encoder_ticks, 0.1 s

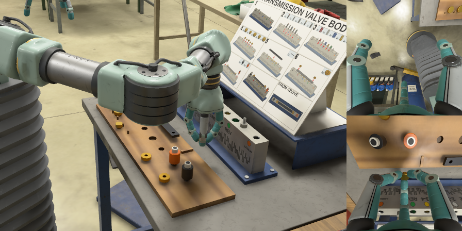R joints 63 85 -64 103 -128 109 130, 376 -524 85, 0 0 -100, 85 53 0, 14, tips 0 -14 146, 14 8 146, -13 7 146. L joints 113 30 -88 105 -109 121 -55, 439 110 281, 0 0 -100, 0 -100 0, 142, tips 0 82 147, 71 -41 147, -71 -41 147. Torso joints 376. Base. Camera -412 -1007 644, 71 52 -48, 61 -79 4
2768,3014,1318,3222,595,3290,3533,14,0,-14,146,14,8,146,-13,7,146,3329,2386,1051,3240,808,3426,1428,142,0,82,147,71,-41,147,-71,-41,147,376,0,0,2048

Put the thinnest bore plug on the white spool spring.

2858,2895,1320,3171,500,3436,3512,0,0,-5,142,2,1,140,-1,1,139,3329,2386,1052,3240,808,3426,1429,142,0,82,147,71,-41,147,-71,-41,147,376,0,0,2048
